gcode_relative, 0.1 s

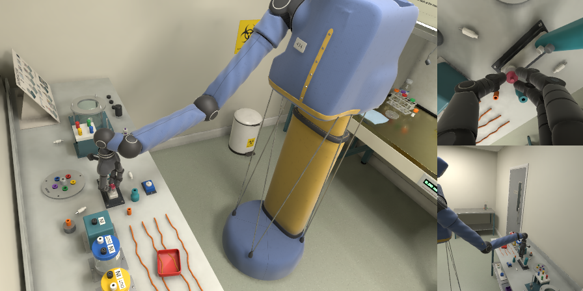R 929 -196 94, -4 -3 -100, -79 -61 5, 15, tips 0 -19 176, 15 19 178, -15 18 178. Base. Camera 1231 767 1137, -52 -58 -62, -81 57 14

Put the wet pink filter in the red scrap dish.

G91 G1 X-0.1 Y0.0 Z10.1 A0.0 B0.0 C0.0 S0.0
